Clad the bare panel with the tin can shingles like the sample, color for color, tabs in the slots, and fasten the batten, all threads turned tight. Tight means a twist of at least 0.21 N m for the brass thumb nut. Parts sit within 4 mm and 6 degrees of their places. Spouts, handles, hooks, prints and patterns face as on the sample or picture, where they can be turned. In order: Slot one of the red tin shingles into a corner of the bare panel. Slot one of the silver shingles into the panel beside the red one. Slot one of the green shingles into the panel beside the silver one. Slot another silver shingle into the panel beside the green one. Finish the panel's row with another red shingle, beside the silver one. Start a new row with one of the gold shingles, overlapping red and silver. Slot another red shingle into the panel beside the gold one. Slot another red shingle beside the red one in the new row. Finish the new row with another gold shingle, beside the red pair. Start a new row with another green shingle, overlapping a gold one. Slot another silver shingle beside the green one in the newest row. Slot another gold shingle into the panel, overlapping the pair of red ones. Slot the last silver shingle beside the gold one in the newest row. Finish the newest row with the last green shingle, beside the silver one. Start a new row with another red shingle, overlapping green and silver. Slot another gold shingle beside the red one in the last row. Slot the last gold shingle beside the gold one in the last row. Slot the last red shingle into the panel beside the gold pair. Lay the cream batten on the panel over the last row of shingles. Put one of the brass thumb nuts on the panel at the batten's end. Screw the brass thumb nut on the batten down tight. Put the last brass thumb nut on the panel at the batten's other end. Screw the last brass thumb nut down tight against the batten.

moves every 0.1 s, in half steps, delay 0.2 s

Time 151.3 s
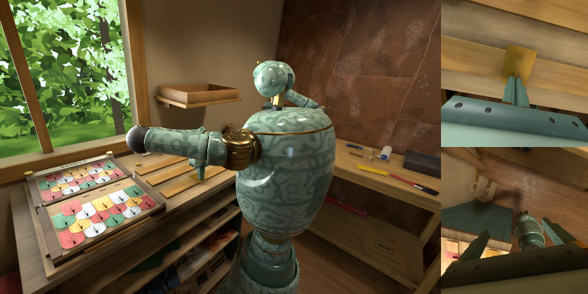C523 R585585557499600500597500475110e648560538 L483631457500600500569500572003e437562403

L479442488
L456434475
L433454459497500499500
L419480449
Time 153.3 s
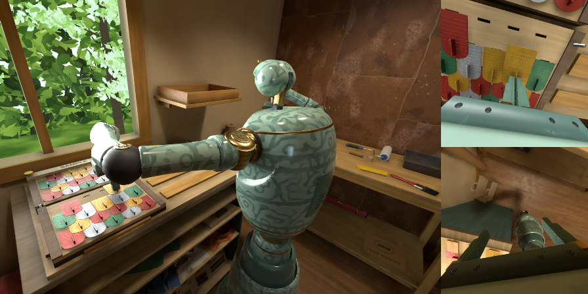C523 R585585557499600500597501475110e649559538 L400617407504600498569499572003e446558354

L443512464
L468518481
L487518492
L497510497
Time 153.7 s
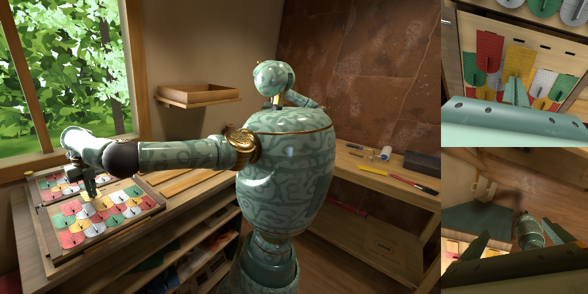C523 R585585557499600500597500475110e649560538 L387620399504600497569499572003e444557358

L500506500
hold
hold
hold
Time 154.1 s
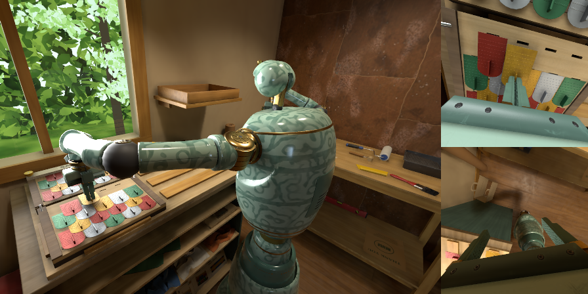C523 R585585557499600500597500475110e649560538 L387622399503600497569500572003e443558359

L497502503
L492506507
L494508506
L499510503
L501512497
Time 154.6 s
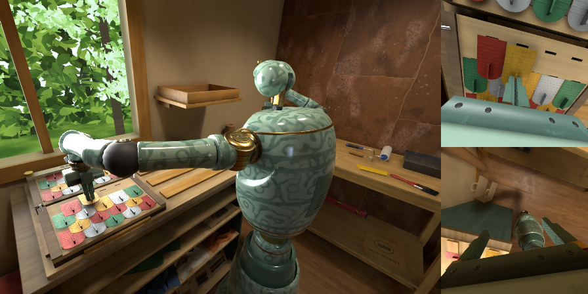C523 R585585557500600500597500475110e649560538 L386623400503600497569500572003e443558361

L501514497
L500512500
L500508500
hold
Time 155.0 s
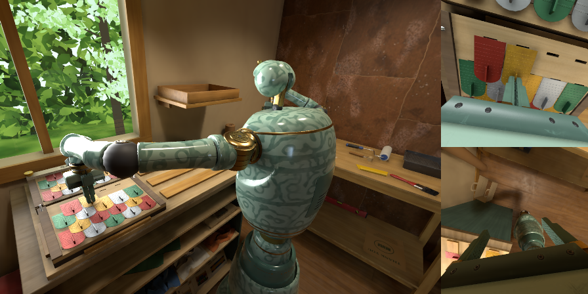C523 R585585557499600500597500475110e649560538 L386626400503600497569500572003e442559361

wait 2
L502500499
L502498499
hold
L499498498500500500521
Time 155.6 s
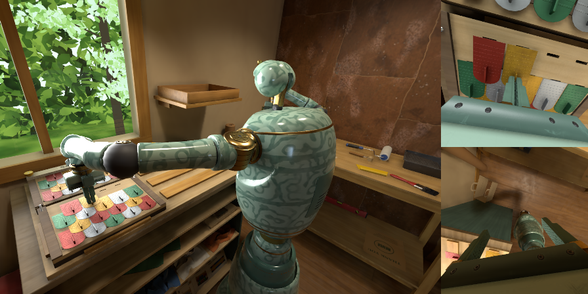C523 R585585557499600500597500475110e649560538 L386626400503600497569500573003e443559361

hold
hold
hold
L502496499
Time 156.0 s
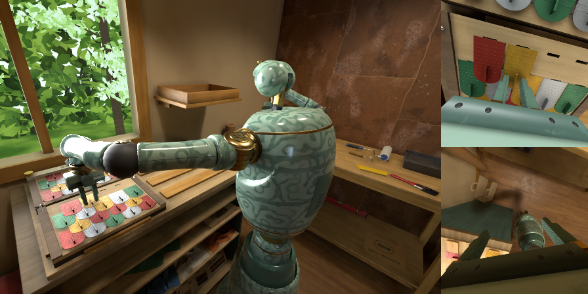C523 R585585557499600500597500475110e649560538 L386626400503600497569500573024e443559361

L502484499
L505472502
L523472518
L545480533
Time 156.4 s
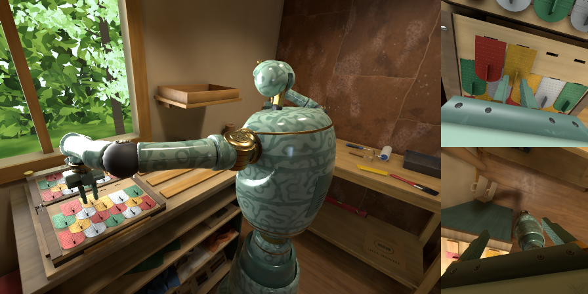C523 R585585557499600500597500475110e649560538 L386623400503600497569500573024e443558360

L565490548
L578496556
L585498562502500499500
L587500563
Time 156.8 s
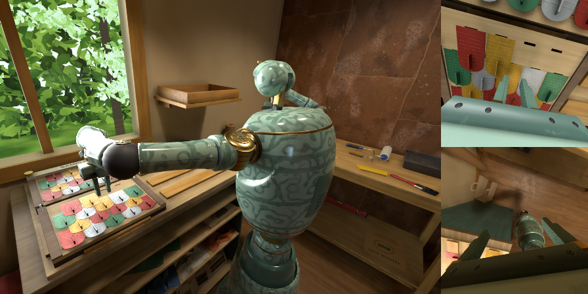C523 R585585557500600500597500475110e649560538 L399620410503600497569500572024e444558357

L588500561502500499500e496494508
L586500561e494490513
L587500563502500499500
L586500561
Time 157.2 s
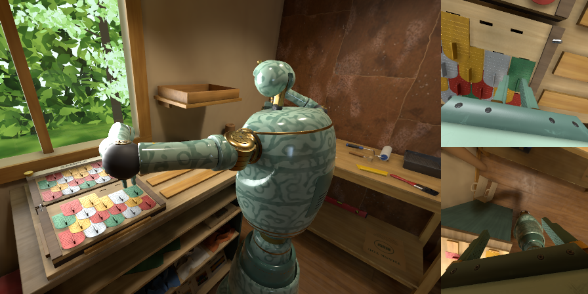C523 R585585557500600500597500475110e648560538 L418620423502600498569500572024e444557358

L586500561
L587500563502500499500
L587500563
L587500563
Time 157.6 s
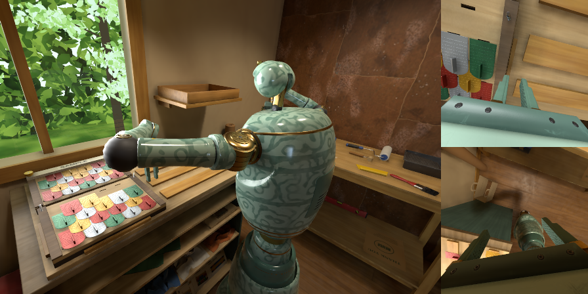C523 R585585557500600500597500475110e648560538 L437620437501600498569501572024e441556367

L587500563
L587500563502500499500e487494580
L587500563e492492587
L586498561
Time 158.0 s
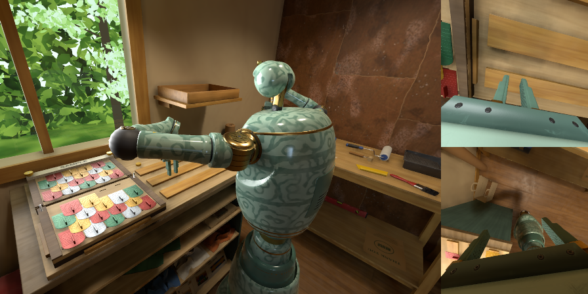C523 R585585557500600500597500475110e648560538 L456620451501600498569501572024e437555383

L586500561502500499500
L586500561
L585500564
L585500564502500499500
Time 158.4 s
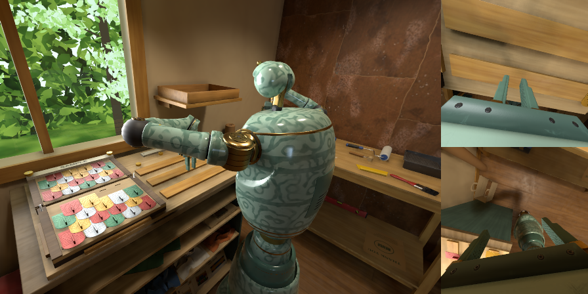C523 R585585557500600500597500475110e648560538 L475620464501600499569501573024e438555404

L586500561
L586500561
L586500561
L587498563503500501500
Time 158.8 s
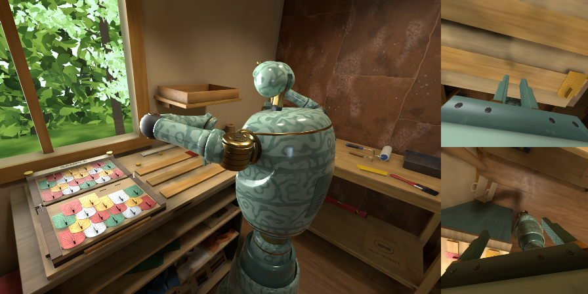C523 R585585557500600500597500475110e648560538 L493620478501600499569500572024e445556426

L585498564
L585500562
L581504559
L576510555502502499500
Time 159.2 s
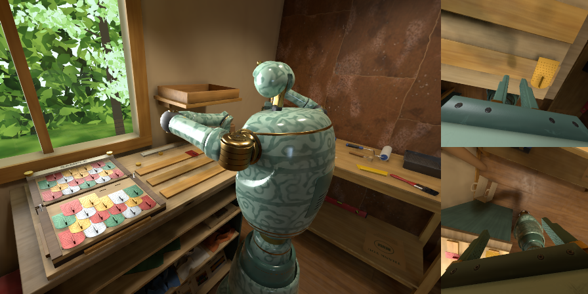C523 R585585557500600500597500475110e648560538 L512620492500600499569501573024e458557445

L551520538
L525528517
L508522506
L501512502
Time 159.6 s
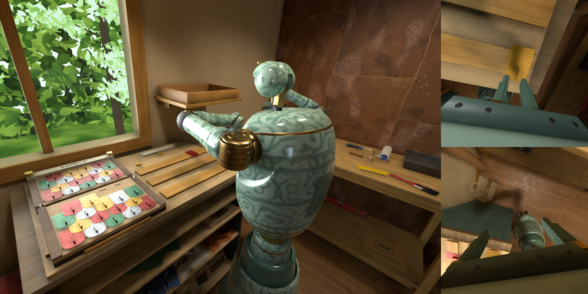C523 R585585557499600500597500475110e648560538 L524624500500600499569501572024e468560454

L500506500
hold
hold
L499500498
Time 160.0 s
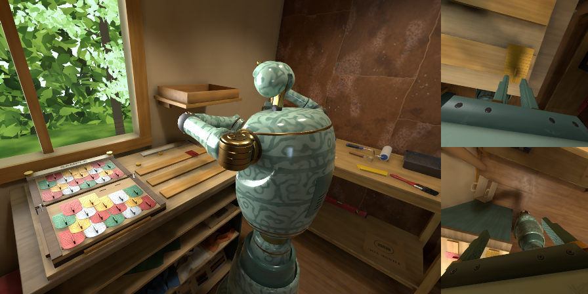C523 R585585557499600500597500475110e648560538 L524626500500600500569500572024e469562455

hold
L500500500
L500502500
L500514500
L500526500500498500500
L502524499
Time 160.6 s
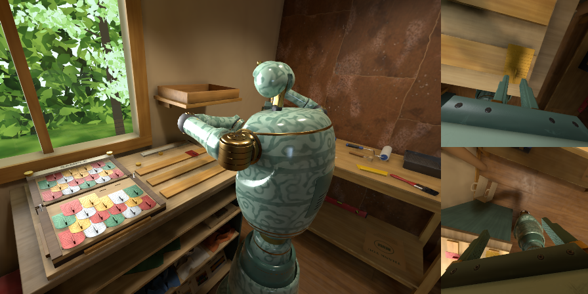C523 R585585557499600500597500475110e648560538 L524628500500600500569500572024e469563455

L501518497
hold
hold
hold
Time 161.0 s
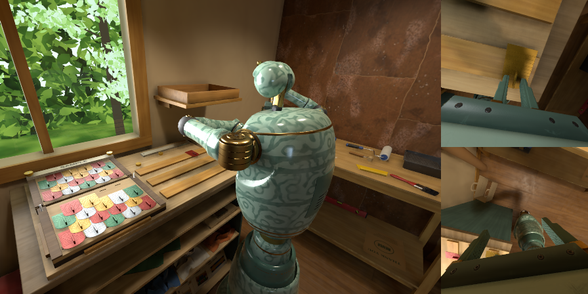C523 R585585557499600500597500475110e648560538 L524632500500600500569500573024e469565455

L500498500502500499476
hold
hold
hold
L500488500
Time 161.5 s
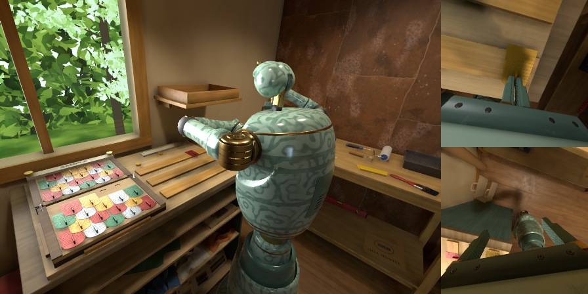C523 R585585557499600500597500475110e648560538 L524632500500600500569499573003e469565455

L500470500
L494446494
L482422485
L461426473498500501500
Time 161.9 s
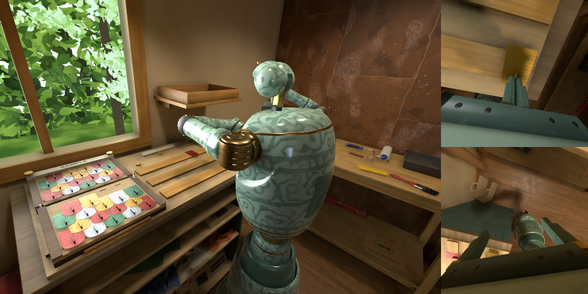C523 R585585557499600500597500475110e648560538 L524627500500600501569499573003e468561454

L436454454
L419480443
L415494438
L413500437497500499500
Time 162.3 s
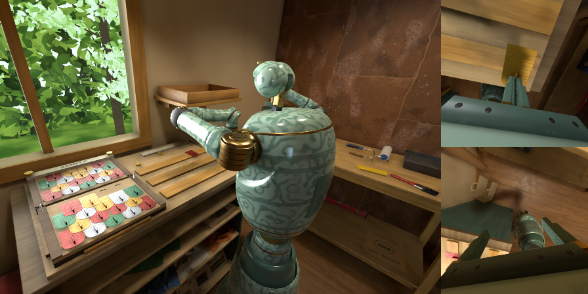C523 R585585557499600500597501475110e648560538 L513614493500600501569499572003e457553443

L413500437
L415500436
L415502436
L413502437
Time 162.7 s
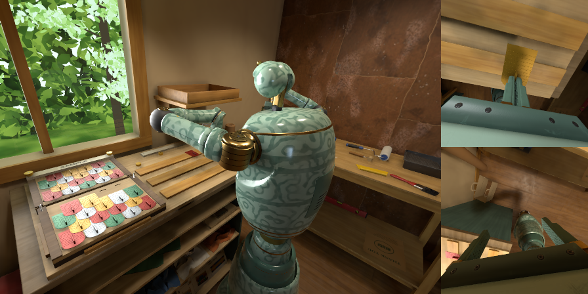C523 R585585557499600500597501475110e648560538 L494614479501600500569499572003e444553423

L413502437497500499500
L413500437
L413500437
L413500437498500501500
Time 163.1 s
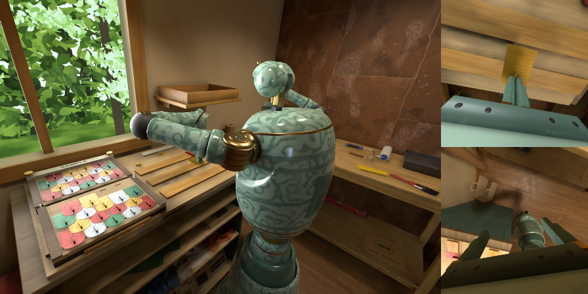C523 R585585557499600500597501475110e648560538 L475614465502600500569499572003e438552400

L411502437
L410502435
L412500435498500501500
L413500437
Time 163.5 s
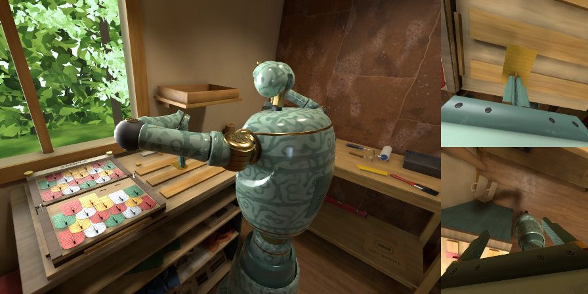C523 R585585557499600500597501475110e648560538 L456614452502600499569499572003e438553380

L414502439
L413502437498498501500
L413500437
L410500435496500501500e514498466
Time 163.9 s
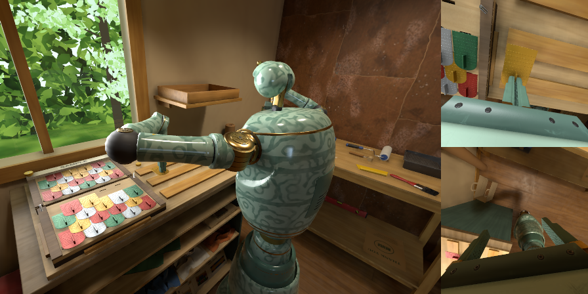C523 R585585557499600500597501475110e648560538 L437614438502600499569499572003e441555365

L410502435
L413502437498500501500
L412502435
L413504437498500501500
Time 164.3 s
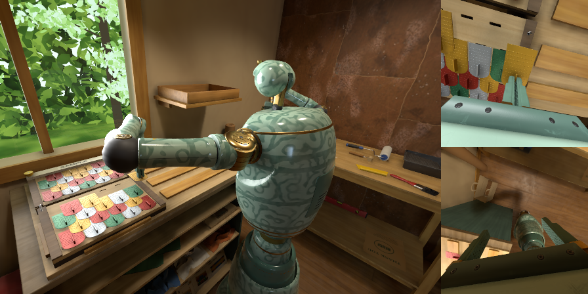C523 R585585557499600500597500475110e649560538 L418614424503600498569499573003e444555358

L416512440
L438522454498500501500
L466532476
L489532491
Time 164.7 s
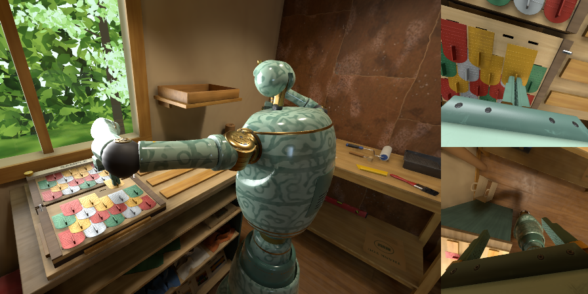C523 R585585557499600500597500475110e649560538 L400616411504600498568499573003e444557358

L497518497
L499508498
hold
L500502500
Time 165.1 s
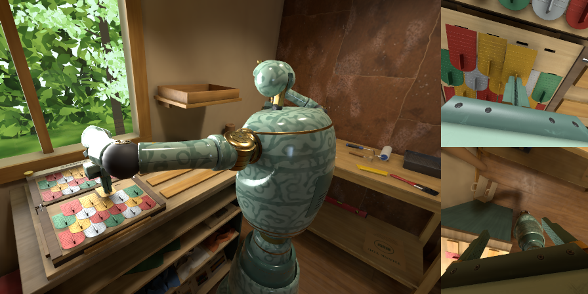C523 R585585557499600500597500475110e649560538 L397621409503600497569500573003e444558358

hold
hold
hold
L497500503
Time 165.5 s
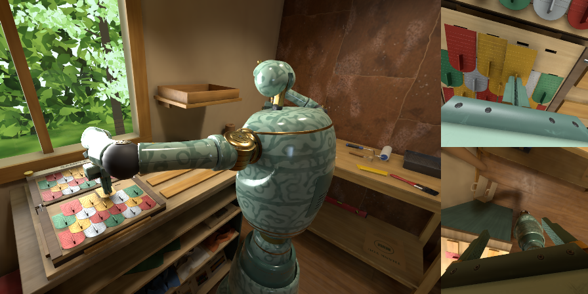C523 R585585557499600500597500475110e649560538 L397622409503600497569500573003e444558358

L495504504
L497506503
L498508501
L500512500
L500514500
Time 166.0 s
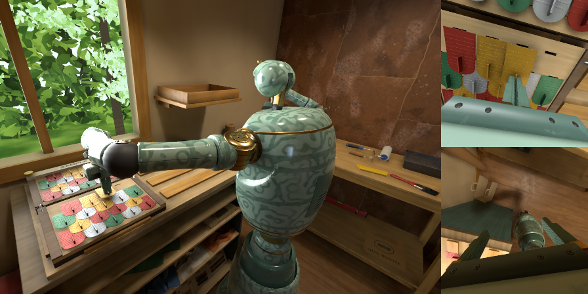C523 R585585557499600500597500475110e649560538 L396623410503600497569500573003e443558360

L500512500
L502508499
hold
hold
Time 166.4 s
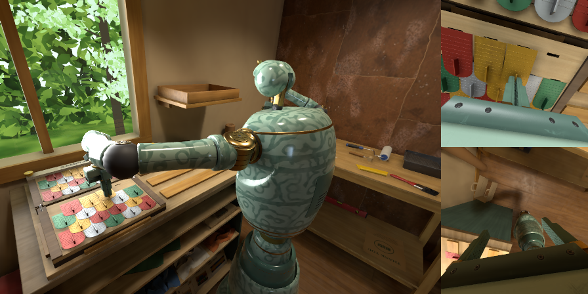C523 R585585557499600500597500475110e649560538 L396626410503600497569500573003e443559360

hold
L500500500500500500521
hold
hold
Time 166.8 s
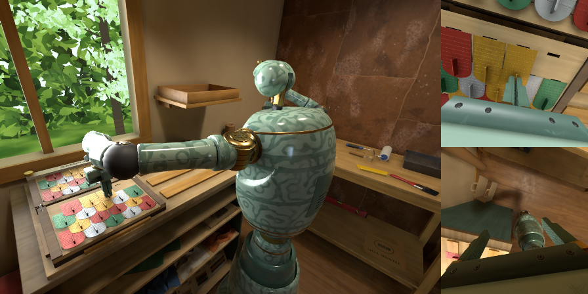C523 R585585557499600500597500475110e649560538 L396626410503600498569500573008e443559360

hold
L499496498
L499484498
L503470503
L512460517
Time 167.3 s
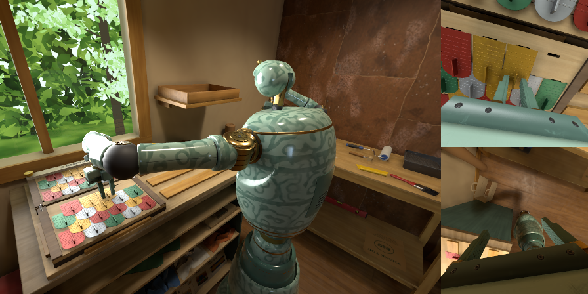C523 R585585557499600500597500475110e649560538 L396625410503600497569500573024e443559360

L522458535503500503500
L538472563506500506500e495486510
L552490584506500506500
L556498591507500508500
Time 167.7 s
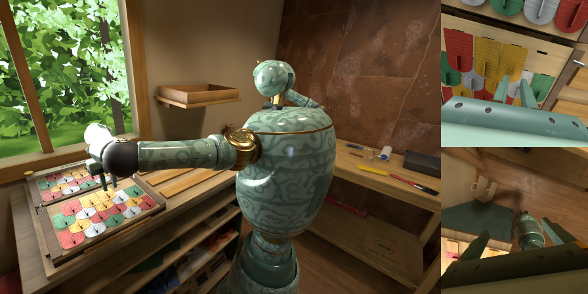C523 R585585557500600500597500475110e648560538 L399617416501600499568500573024e443556360

L556500591509500508500
L556500591509502508500
L557502593509502508500
L558502594509500508500
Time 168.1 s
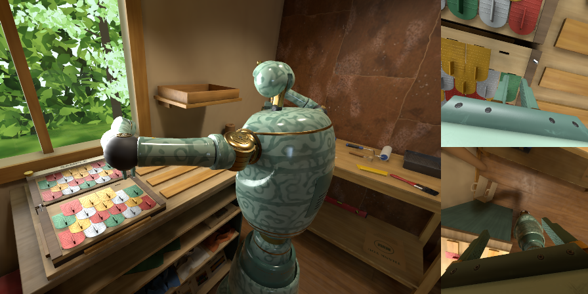C523 R585585557499600500597500475110e648560538 L411617436495600505569500573024e440555368

L557500593509500508500
L557498593509500508500e490492565
L556500591509500508500
L556500591509500508500
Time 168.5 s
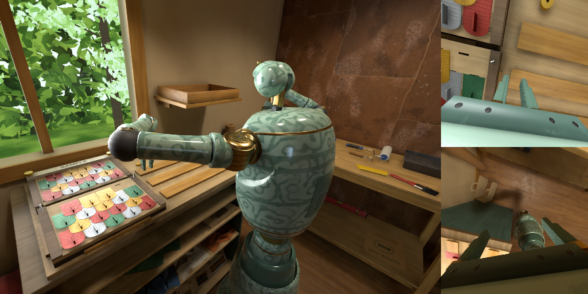C523 R585585557500600500597500475110e648560538 L424617457489599510569500572024e437555382

L556500591509502508500
L557498593510502509500
L556498591510500509500
L556500591509500508500
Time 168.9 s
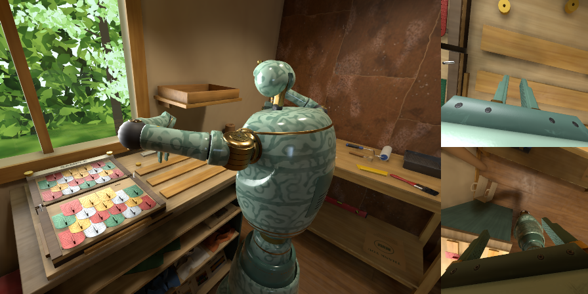C523 R585585557500600500597500475110e649560538 L436617477483597516569500572024e437555400

L554500591509500508500
L554498591509500508500
L556498591509500508500
L556498591510502509500
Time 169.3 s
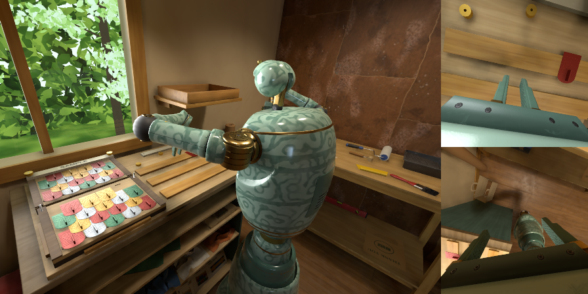C523 R585585557500600500597500475110e649560538 L449617498477595522569500572024e442556420

L554500589508502510500
L552508586507500508500
L547518577509500508500
L529528547
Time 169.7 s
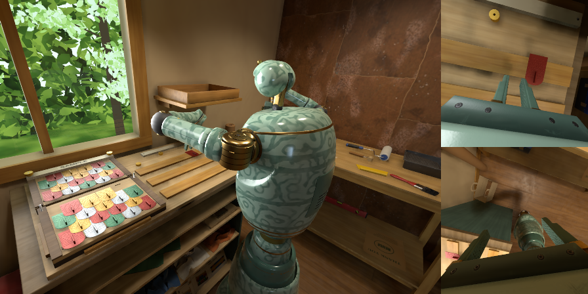C523 R585585557500600500597500475110e649560538 L461617518471592527569501572024e453557439

L510534518
L501526504
L498512501
L499504498
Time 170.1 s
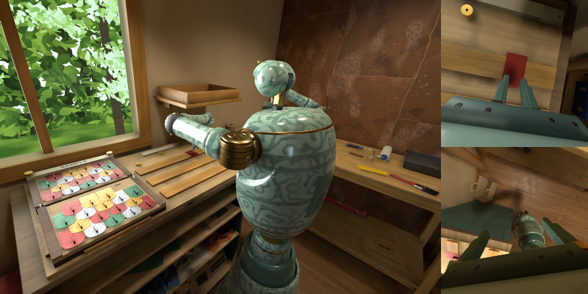C523 R585585557500600500597500475110e649560538 L467624527469590530569500572024e458562445

L499502498
hold
hold
hold
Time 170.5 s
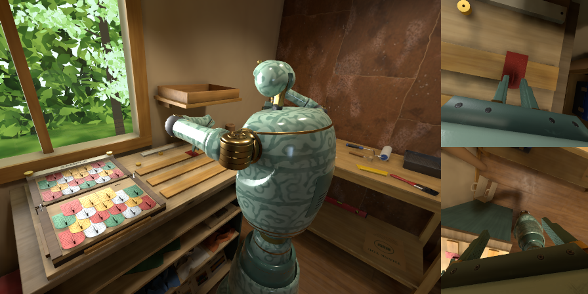C523 R585585557499600500597500475110e649560538 L467625527469590530569500572024e458563445

L499514498501500502500
L497526497501498502500
L497526499
L499518498
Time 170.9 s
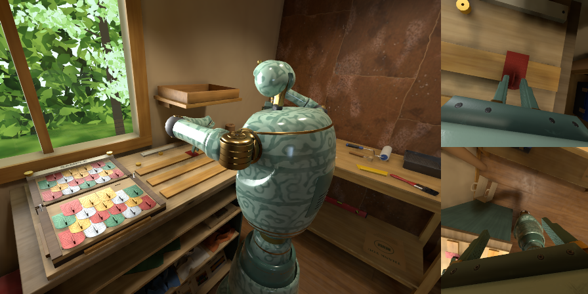C523 R585585557499600500597500475110e649560538 L467628527468590530569500573024e458564445

L502508499
hold
hold
L499498498500500500476
